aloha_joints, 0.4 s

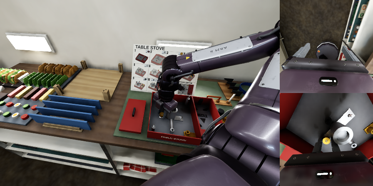R joints -13 120 0 129 -61 14 44, 345 -357 48, -1 0 -100, -100 -3 1, 30. L joints 8 130 -13 117 -68 34 -19, 354 448 162, 0 0 -100, 71 -71 0, 110. Torso joints 622. Base. Head -36 43. Camera 121 -48 538, 59 -43 -68, -59 -81 0
[0.137, 2.273, -0.222, 2.038, -1.181, 0.589, -0.328, 1.00, -0.227, 2.090, -0.004, 2.250, -1.061, 0.239, 0.773, 0.27, 0.622, 0.000, 0.000, 0.000, -0.627, 0.751]

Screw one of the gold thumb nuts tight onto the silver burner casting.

[0.138, 2.273, -0.223, 2.039, -1.181, 0.590, -0.328, 1.00, -0.222, 2.011, 0.031, 2.247, -1.141, 0.207, 1.549, 0.18, 0.622, 0.000, 0.000, 0.000, -0.627, 0.751]
